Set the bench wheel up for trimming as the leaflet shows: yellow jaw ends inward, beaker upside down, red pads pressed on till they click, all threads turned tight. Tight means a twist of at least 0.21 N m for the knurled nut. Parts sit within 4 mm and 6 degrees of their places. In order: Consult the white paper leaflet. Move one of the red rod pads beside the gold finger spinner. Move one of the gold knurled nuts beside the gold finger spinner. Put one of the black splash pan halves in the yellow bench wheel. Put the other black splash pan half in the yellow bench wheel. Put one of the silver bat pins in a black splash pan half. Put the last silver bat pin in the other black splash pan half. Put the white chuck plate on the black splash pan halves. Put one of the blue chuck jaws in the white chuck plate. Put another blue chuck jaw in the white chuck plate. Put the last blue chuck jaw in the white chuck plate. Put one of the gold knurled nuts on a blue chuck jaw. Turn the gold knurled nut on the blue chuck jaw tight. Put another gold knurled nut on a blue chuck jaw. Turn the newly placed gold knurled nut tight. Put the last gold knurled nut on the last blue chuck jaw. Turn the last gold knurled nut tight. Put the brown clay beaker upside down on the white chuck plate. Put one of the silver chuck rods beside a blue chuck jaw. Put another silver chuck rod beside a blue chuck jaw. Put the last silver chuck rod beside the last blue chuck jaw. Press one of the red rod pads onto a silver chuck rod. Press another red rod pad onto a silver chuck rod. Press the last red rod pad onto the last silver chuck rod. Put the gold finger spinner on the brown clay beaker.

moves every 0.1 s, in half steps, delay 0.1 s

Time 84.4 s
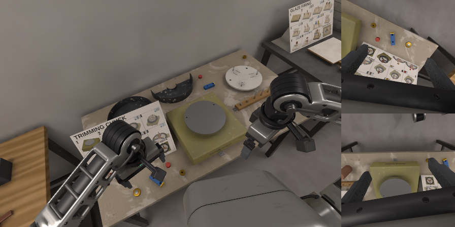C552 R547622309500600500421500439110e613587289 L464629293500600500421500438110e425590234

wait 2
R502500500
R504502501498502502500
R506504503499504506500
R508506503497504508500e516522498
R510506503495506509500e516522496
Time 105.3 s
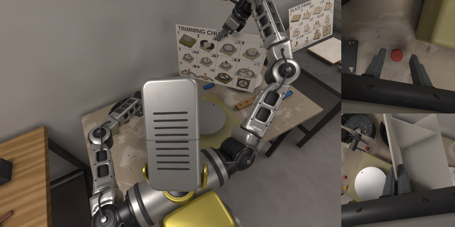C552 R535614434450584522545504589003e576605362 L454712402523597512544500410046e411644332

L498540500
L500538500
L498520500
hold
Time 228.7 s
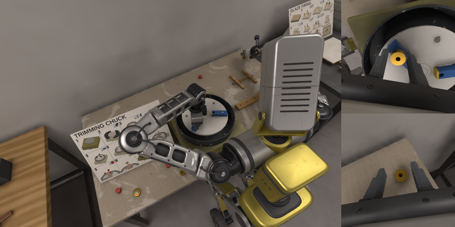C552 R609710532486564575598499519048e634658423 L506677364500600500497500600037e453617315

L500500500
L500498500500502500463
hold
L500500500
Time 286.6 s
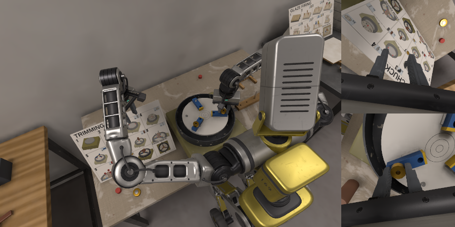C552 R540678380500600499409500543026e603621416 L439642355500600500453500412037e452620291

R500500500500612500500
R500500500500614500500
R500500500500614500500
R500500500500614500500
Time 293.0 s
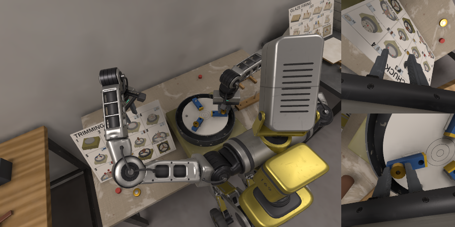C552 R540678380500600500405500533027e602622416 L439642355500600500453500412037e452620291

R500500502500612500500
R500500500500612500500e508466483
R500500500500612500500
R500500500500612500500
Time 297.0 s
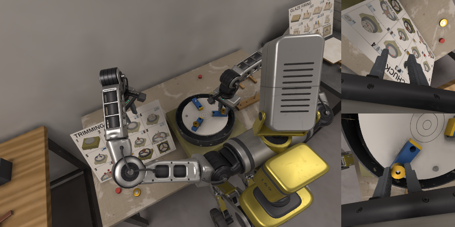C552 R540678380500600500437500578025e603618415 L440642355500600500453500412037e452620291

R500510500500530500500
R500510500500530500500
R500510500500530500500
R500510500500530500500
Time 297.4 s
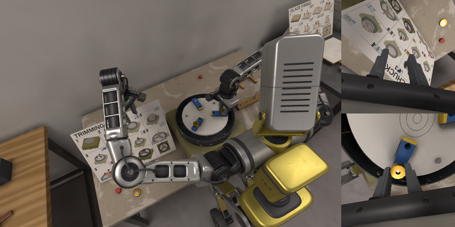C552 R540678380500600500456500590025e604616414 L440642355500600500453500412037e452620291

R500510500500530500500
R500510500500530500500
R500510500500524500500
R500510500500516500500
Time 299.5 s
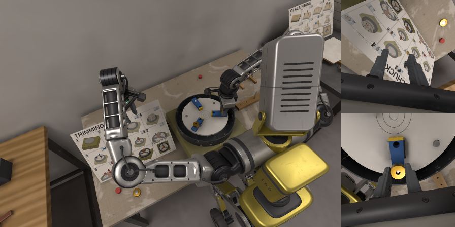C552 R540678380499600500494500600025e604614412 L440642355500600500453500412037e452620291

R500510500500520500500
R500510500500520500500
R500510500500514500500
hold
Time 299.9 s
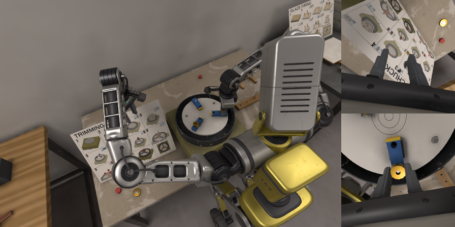C552 R540678380499600500503500600025e604613412 L439642355500600500453500412037e452620291

hold
R500500500500500500500
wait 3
R500500500500500500512
hold
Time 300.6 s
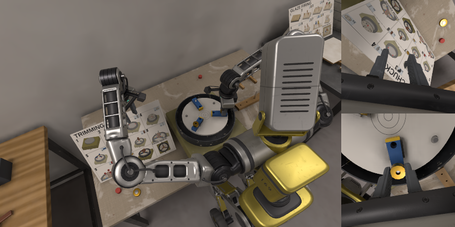C552 R540678380499600500503500600025e604613412 L439642355500600500453500412037e452620291

hold
hold
hold
R500484500500506500500
R500466500
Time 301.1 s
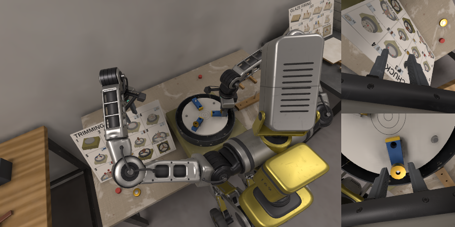C552 R540678380499600500504500600037e605612412 L439642355500600500453500412037e452620291

R500450500
R500446500
R500462500
R500486500
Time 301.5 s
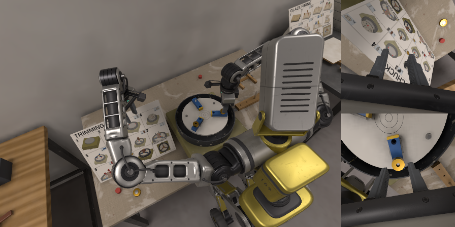C552 R540668380499600500506500600037e606609410 L439642355500600500453500412037e452620291

hold
R500500500
hold
B492500500
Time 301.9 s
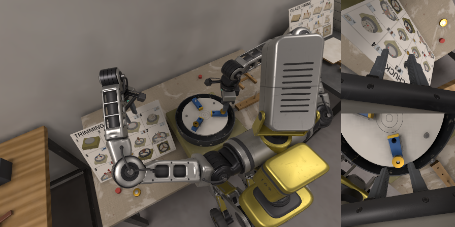C552 R540667380499600500506500600037e606609410 L439642355500600500453500412037e452620291

B479500500
R502500498500500500500 B465500500
B461500500
B469500500
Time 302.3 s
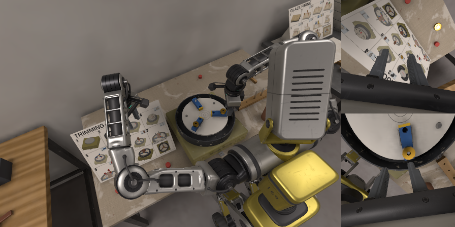C552 R545667369499600500506500600037e611609399 L445642344500600500453500412037e457620280

B486500500
hold
hold
hold
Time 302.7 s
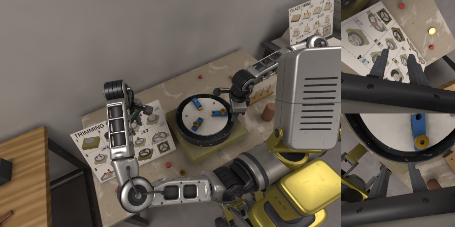C552 R547667366499600500506500600037e613609396 L446642341500600500453500412037e458620277

R500498498
hold
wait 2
R500498500 L500498500
R500492500e500492500 L500492500e500492500
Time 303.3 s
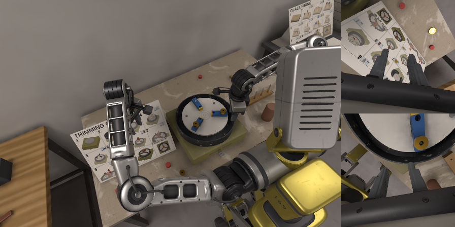C552 R547667366499600500506500600037e613609396 L446642341500600500453500412037e458620277

R500480500e500480500 L500480500e500480500
R500470500e500470500 L500470500e500470500
R500464500e500464500 L500462500e500464500
R500456500e500458500 L500456500e500458502
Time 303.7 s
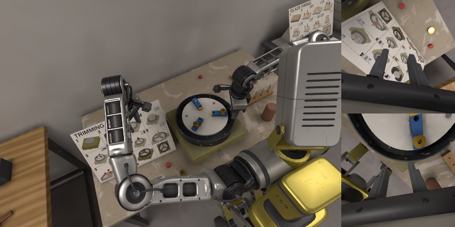C552 R547661366499600500506500600037e613603395 L446636341500600500453500412037e459614277

R500446500e502454498 L500448500e502452502
R500450500e502456498 L500452500e502454502
R500458500e500460500 L500458500e500460500
R500460500e500460500 L500460500e500460500
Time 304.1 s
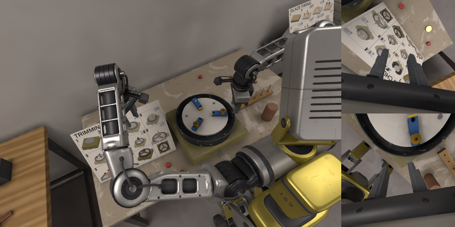C552 R547651366499600500506500600037e613594395 L446626341500600500453500412037e459604278

R500462500e500460500 L500462500e500460500
R500464500e500460500 L500462500e500462498
R500462500e500460500 L500460500e500460500
R500460500e500460500 L500460500e500460500
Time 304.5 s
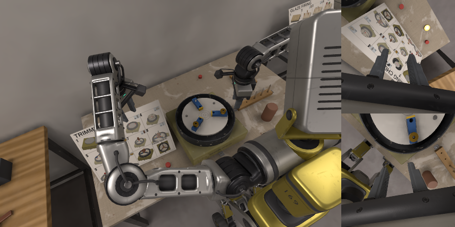C552 R547642366499600500506500600037e613586395 L446617341500600500453500412037e459596278

R500460500e500460502 L500462500e500462500
R500458500e500460500 L500460500e500460500
R500460500e500460500 L500460500e500460500
R500462500e500460500 L500460500e500460500
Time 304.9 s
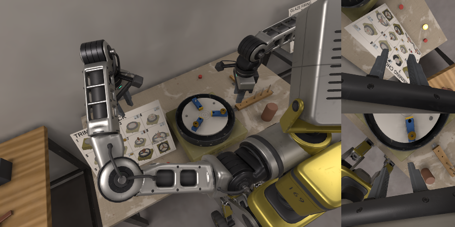C552 R547633366499600500506500600037e613577395 L446609341500600500453500412037e459587278

R500460500e500460500 L500460500e500460500
R500462500e500460500 L500462500e500460500
R500460500e500460500 L500462500e500460500
R500460500e500460500 L500460500e500460500
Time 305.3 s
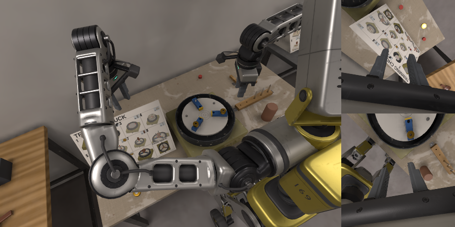C552 R547625366499600500506500600037e613568395 L446600341500600500453500412037e459579278

R500460500e500460502 L500460500e500462500
R500462500e500460502 L500460500e500460500
R500460500e500458500 L500460500e500458500
R500458500e500458500 L500458500e500458500
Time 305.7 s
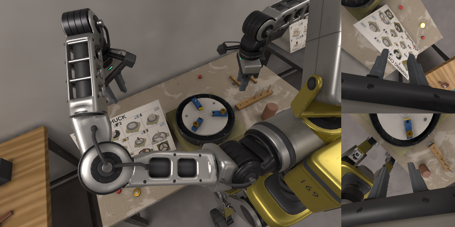C552 R547616366499600500506500600037e613560395 L446592341500600500453500412037e459570278

R500458500e500458500 L500458500e500458500
R500464500e500460502 L500464500e498462498
R500474500e498464502 L500474500e498468496
R500484500e498478502 L500484500e498480496
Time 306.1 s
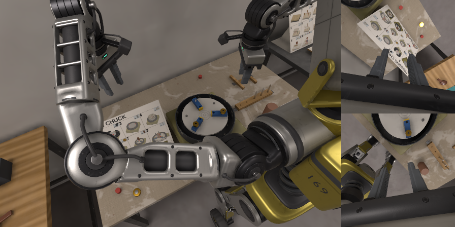C552 R547609366499600500506500600037e613551395 L446584341500600500453500412037e458562277

hold
hold
R504504501500500500540 L502506500500498500511
R528530513500500500540 L513542492500482500500e486536486
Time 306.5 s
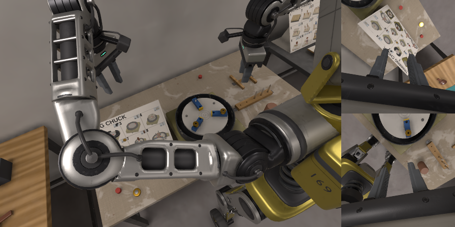C552 R547608366499600500506500600042e613550396 L446584341500600500454500411037e458561277

R552560526500500500540 L526580485500466500500e476570473
R564574530500500500511 L532600484500458500500
R566576530 L534600484500458500500
R566574530 L534600482500458500500
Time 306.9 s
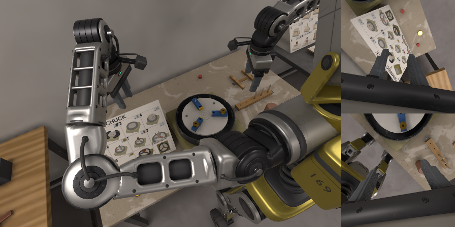C552 R559623372499600500506500600084e625558401 L453603337500600500480500402048e454576270

R564574530 L534600482500456500500
R565576532500502500500 L534602482500456498500
R565576532e567544508 L534602482500458498500
R564574530e567542502 L534600482500458500500
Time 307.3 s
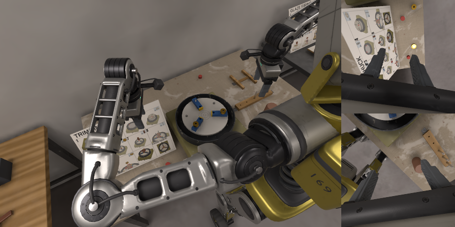C552 R573639379499600500507500600084e639568405 L460625333500600500511500401048e454588264

R564574530e566544498 L534600482500458500500
R564574530 L534600482500458500500
R564574530 L534602482500456500500
R566576530 L534602482500456500500
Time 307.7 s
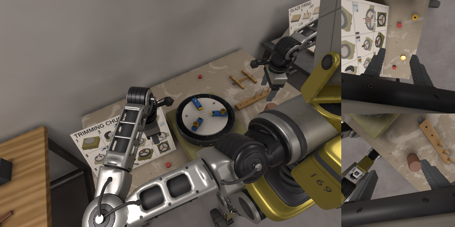C552 R587656385499600500507500600084e654578403 L467647330500600500542500409048e456596258

R566576532 L534600482500458500500
R565574532e567554469 L534600482502458500500e500496496
R562574530500502498500e562560464 L532600482502458500500e493488509
R558576527e550554467 L534600482500458500500e489490524
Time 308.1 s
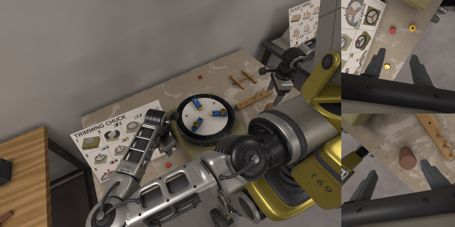C552 R601672392500600500507500600084e668590397 L474669326500600500568500427048e457596258

R549576524e535544473 L534600482500456500500e486498536
R530576516 L532600482500456500500
R513570506 L532600482500458498500
R502544502 L530598484502460498500
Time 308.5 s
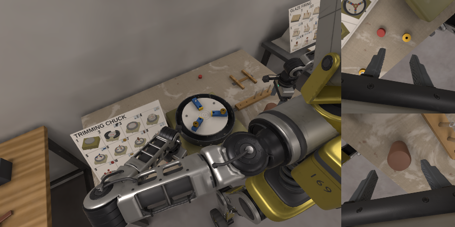C552 R608688395500600500508500600084e671598395 L481691322500600499587500451048e452596269

R500516500 L527596487502464500500e492542551
L517590490500478500500e501564526
L509586493500490500500
L505558495
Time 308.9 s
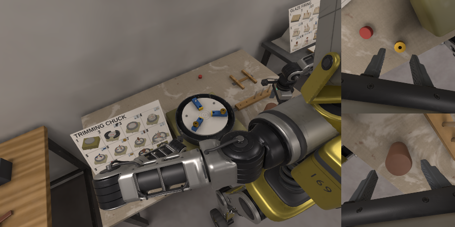C552 R608690395500600500508500600084e670599395 L485710320500600500594500467048e452606278

hold
hold
hold
L500520500
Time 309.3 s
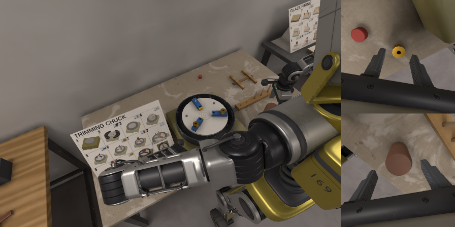C552 R608690395500600500508500600084e670599395 L485712320500600500594500467048e452607279

L502538500500498500500
L502534500
L500518500500500500460
L500508500500500500460
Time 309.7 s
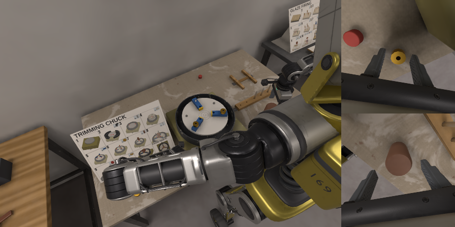C552 R608690395500600500508500600084e670599395 L486718320500600500595500467048e452611283

L500502500500500500460
L500500500
hold
L500500500500500500472
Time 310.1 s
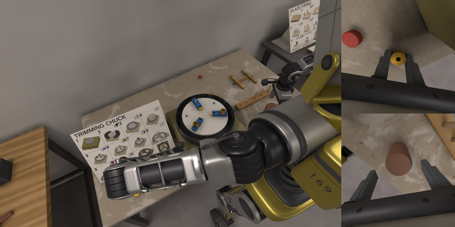C552 R608690395500600500508500600084e670599395 L486719320500600500595500467026e452611283

L500492500
L500454500
L500412500
L500392500
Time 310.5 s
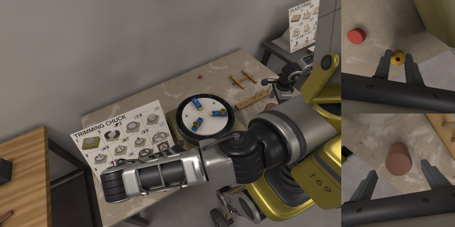C552 R608690395500600500508500600084e670599395 L486709320500600500595500467026e452606277

L500390500
L502394504
L506400513498496500500
L510418533498476500500
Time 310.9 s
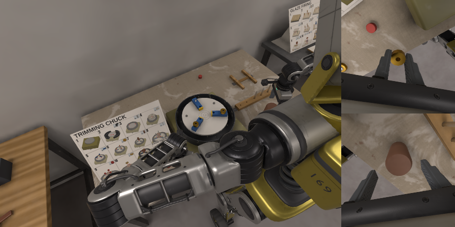C552 R608690395500600500508500600084e670599395 L486687321500600500595500468026e454598266

L517438556500450500500
L524458578500434500500e480502585
L527468589500428500500e481498607
L528472593500426500500
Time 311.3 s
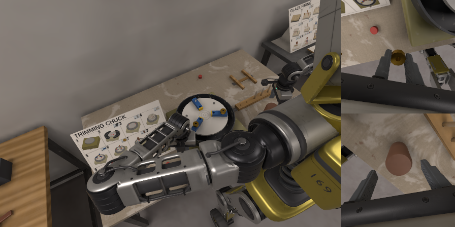C552 R608690395500600500508500600084e670599395 L490676336500600500599500511026e450598281

L528472593502426500500
L528472593502426500500
L528472595500426500500
L530472595500424500500
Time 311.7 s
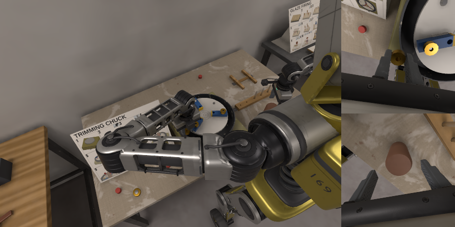C552 R608690395500600500508500600084e670599395 L496670356500600500579500561026e451599302

L530472593502424500500e523494588
L528472593502426500500
L528472593502426500500
L528472593500424500500
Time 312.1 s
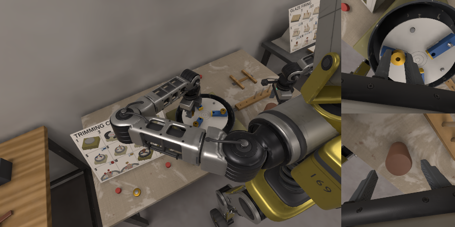C552 R608690395500600500508500600084e670599395 L503664376500600500535500594026e457598321

L528472593500424500500
L528472591502426500500
L527478587502430500500
L521494570502444500500
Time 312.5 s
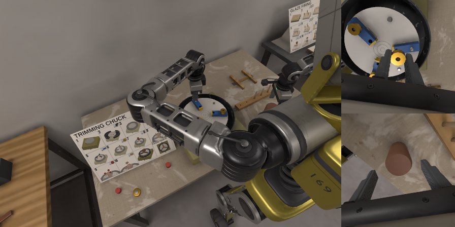C552 R608690395500600500508500600084e670599395 L509659396500600500481500598026e467597337

L514512549500460500500
L507534525500478500500
L503548510
L500536502
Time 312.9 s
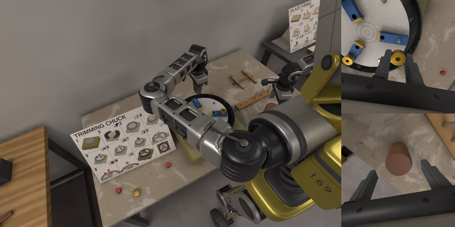C552 R608690395500600500508500600084e670599395 L511665402500600500463501593026e473601342

hold
hold
hold
L491512495e496496497
L485524492500500502500e491502489
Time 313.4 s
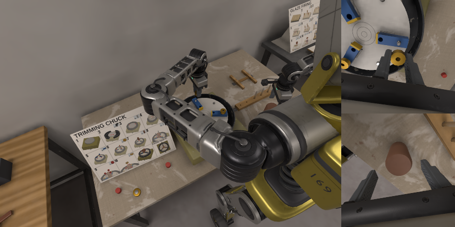C552 R608690395500600500508500600084e670599395 L511667402500600500463500593026e472601342

L489534493
L498534498
L500524500
hold
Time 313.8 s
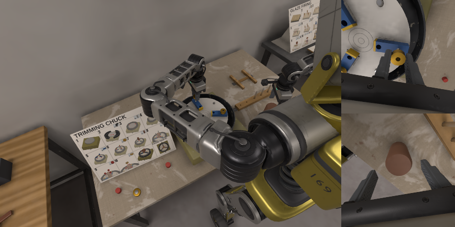C552 R608690395500600500508500600084e670599395 L509674401500600500463500593026e472604341

hold
hold
hold
L500502500
L500506500
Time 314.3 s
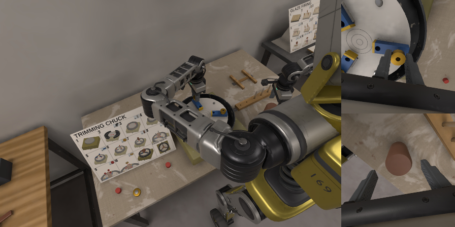C552 R608690395500600500508500600084e670599395 L509674401499600500463500593026e472604341

L500510500
L500510500
L500510500
L502510500
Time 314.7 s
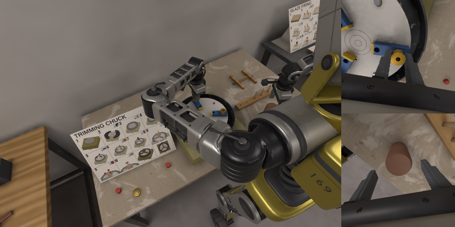C552 R608690395500600500508500600084e670599395 L509676401499600500463500593026e473605341

hold
hold
L500502500500546500500
L500502500500592500500
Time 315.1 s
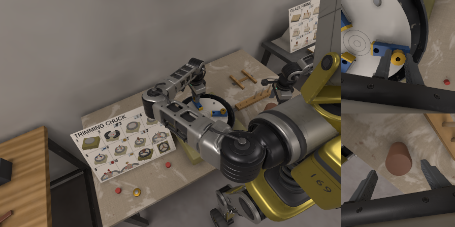C552 R608690395500600500508500600084e670599395 L509677401499600500475500597025e473605341

L500502500500612500500
L500502500500614500500
L500502498500614500500
L500502498500612500500
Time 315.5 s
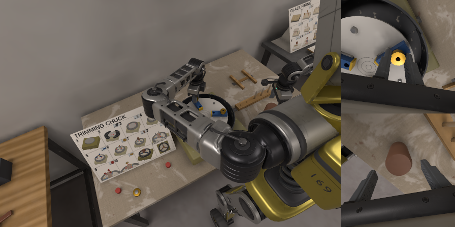C552 R608690395500600500508500600084e670599395 L509677402500600501554500584025e473605341

L500502498500612500500
L500502498500612500500
L500502498500614500500
L500502498500614500500
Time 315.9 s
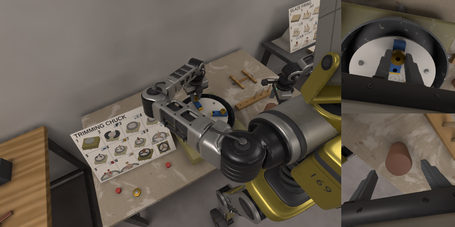C552 R608690395500600500508500600084e670599395 L509677402500600501599500517025e472604341

L500502498498612500500e502492504
L498502498498612500500
L498502498500614500500
L498502498500614500500
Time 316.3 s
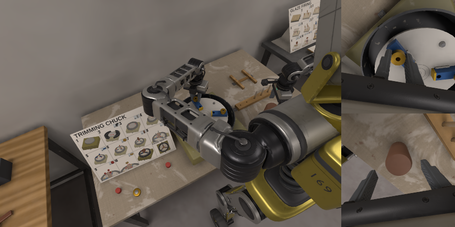C552 R608690395500600500508500600084e670598395 L509677402501600500579500439025e473603341

L498502498500612502500
L498502498500612502500
L498502498500612500500
L498502500500614502500
